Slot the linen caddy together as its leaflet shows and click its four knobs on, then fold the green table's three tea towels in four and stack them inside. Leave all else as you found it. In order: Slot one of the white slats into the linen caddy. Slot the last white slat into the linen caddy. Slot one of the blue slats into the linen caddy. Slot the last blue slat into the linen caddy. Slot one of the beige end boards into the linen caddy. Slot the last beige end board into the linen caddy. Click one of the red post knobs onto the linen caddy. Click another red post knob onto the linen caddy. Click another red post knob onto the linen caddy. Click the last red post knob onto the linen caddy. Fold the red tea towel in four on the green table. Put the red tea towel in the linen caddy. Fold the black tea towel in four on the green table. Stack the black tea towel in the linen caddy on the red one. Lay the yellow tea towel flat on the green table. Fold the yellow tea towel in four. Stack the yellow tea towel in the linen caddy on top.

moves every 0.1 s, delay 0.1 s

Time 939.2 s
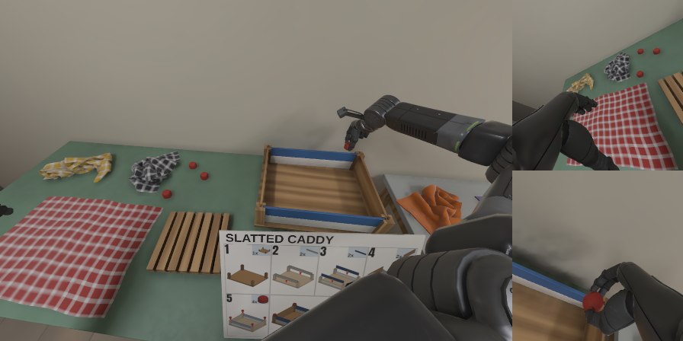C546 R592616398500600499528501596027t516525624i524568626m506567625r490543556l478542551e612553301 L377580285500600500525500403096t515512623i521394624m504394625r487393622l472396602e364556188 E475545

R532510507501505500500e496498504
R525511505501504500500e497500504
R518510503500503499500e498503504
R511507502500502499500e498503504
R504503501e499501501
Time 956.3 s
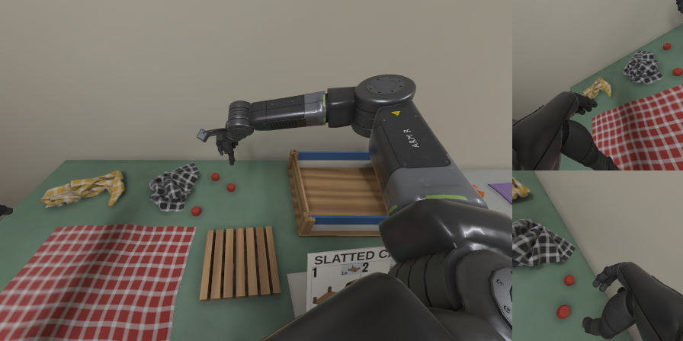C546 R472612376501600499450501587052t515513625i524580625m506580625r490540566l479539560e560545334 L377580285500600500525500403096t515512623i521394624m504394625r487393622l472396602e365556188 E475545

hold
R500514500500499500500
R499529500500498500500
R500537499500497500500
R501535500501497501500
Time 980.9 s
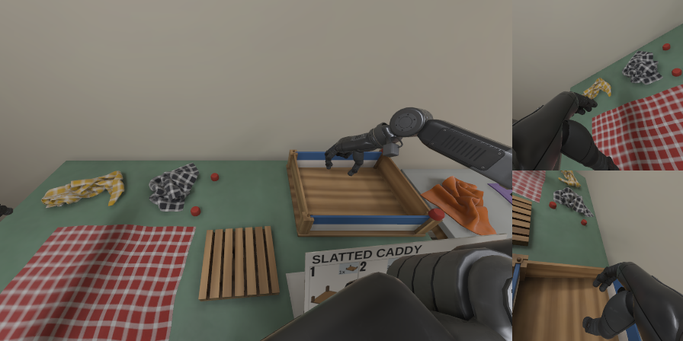C546 R565610358501600499418501557052t515513624i524581626m506580625r490540566l478539559e623560278 L377580285500600500525500403096t515512623i521394624m504394625r487393622l472396602e364556189 E475545

R461499512500504501500
R461499512500504500500
R461499512501504500500
R460500511500504500500
R461501511500504500500
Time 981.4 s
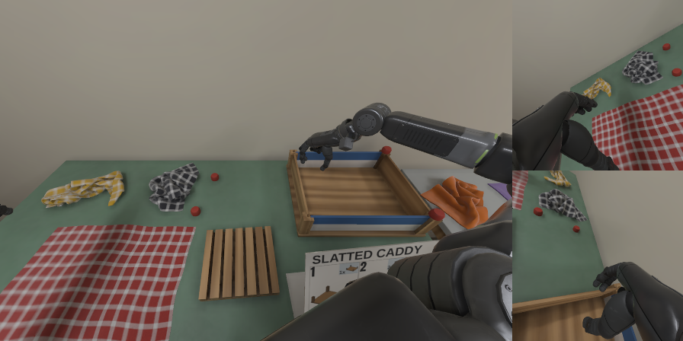C546 R546610364500600500422501563052t515513625i524581626m506580625r490540566l478539559e617555293 L377580285500600500525500403096t515512623i521394624m504394625r487393622l472396602e364556189 E475545

R460502511501503500500
R461503510501503500500e477489529
R461503510500504500500e475488529
R460502510500504500500e472489529
R461504510500503500500
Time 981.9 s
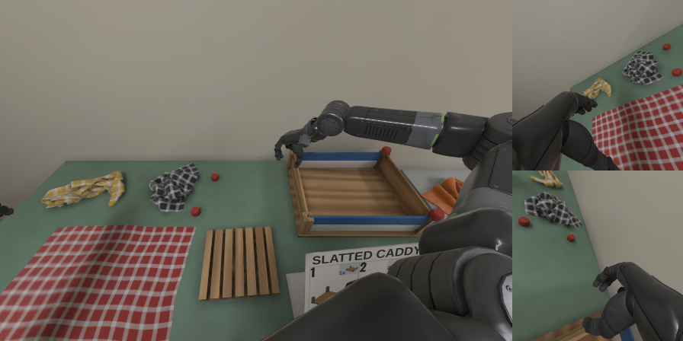C546 R524612370501600499427501568052t515513625i524581626m506580625r490540566l478539559e606550309 L377580285500600500525500403096t515512623i521394624m504394625r487393622l472396602e364555188 E475545

R461504509501503500500
R461505509501504501500
R461507509501504501500
R461507509500504500500
R462507509500503500500
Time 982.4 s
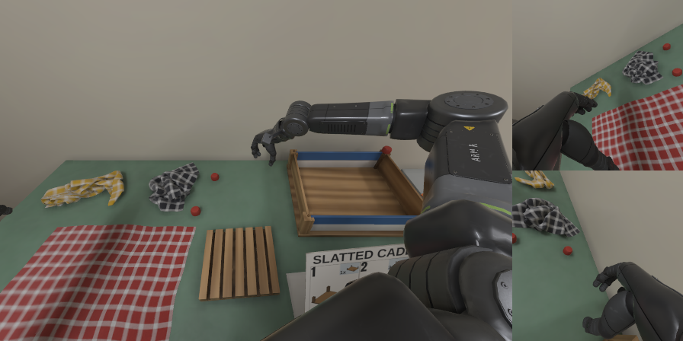C546 R503615376500600499432501573052t515513624i524581626m506580625r490540566l478539559e590548323 L377580285500600500525500403096t515512623i521394624m504394625r487393622l472396602e364556189 E475545

R462507509501503500500e463499518
R462508509501504500500e462501516
R463509509501504500500e461502514
R464511510500504500500
R464511510500504501500
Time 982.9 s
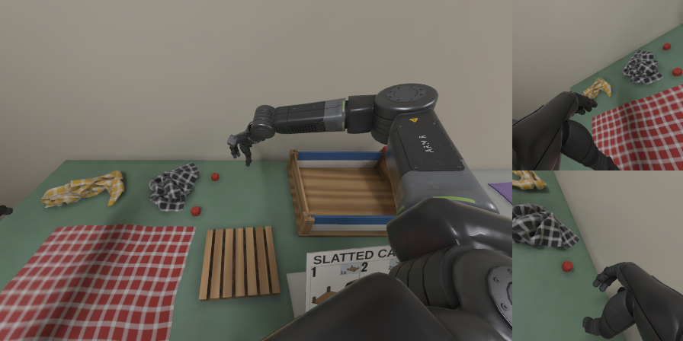C546 R483620381501600499436501577052t515513625i524581626m506580625r490540566l478539559e570548332 L377580285500600500525500403096t515512623i521394624m504394625r487393622l472396602e364555188 E475545

R464513510501503501500
R467516510501503500500
R469520510
R472524509501502500500
R474526509501502501500
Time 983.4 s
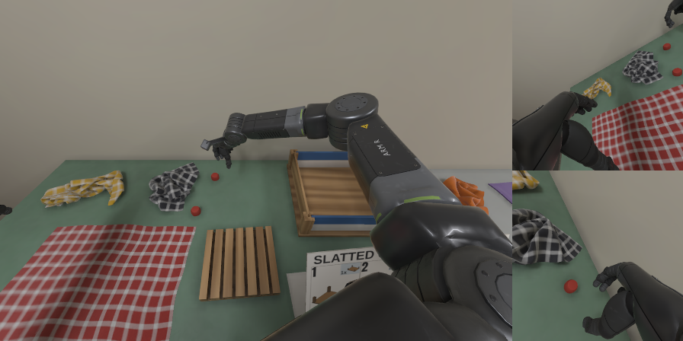C546 R466627386501600499440501580052t515513625i524581626m506580625r490540566l478539559e549554336 L377580285500600500525500403096t515512623i521394624m504394625r487393622l472396602e364556188 E475545

R476526508501502501500e464518497
R480524507
R485519506501501500500
R490515504
R495507502500501501500
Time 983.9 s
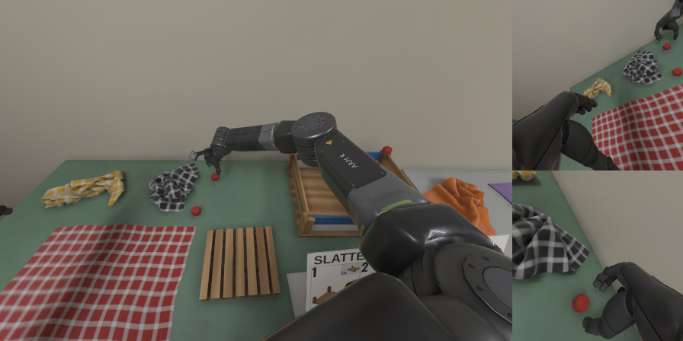C546 R453642391501600499443501582052t515513625i524581626m506580625r490540566l478539559e532564334 L377580285500600500525500403096t515512623i521394624m504394625r487393622l472396602e365556188 E475545

R499502501
hold
hold
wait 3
R502498499
R503498498
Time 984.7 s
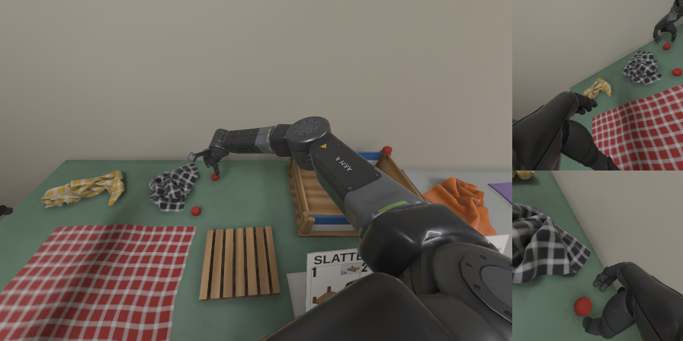C546 R452643392500600499443501582052t515513625i524581626m506580625r490540566l478539559e530566334 L377580285500600500525500403096t515512623i521394624m504394625r487393622l472396602e365556188 E475545

hold
hold
R502499500
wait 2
R502501499
R502504499
